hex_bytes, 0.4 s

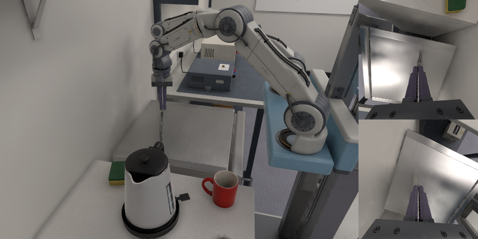R -86 519 1189, 1 100 0, 100 -1 6, 2. L -66 518 917, 0 100 0, -100 0 -6, 2. Camera 745, 0 54 84, 100 0 0

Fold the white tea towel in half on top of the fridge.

80BBE89C0800800800F177E24069BB800800800F3A
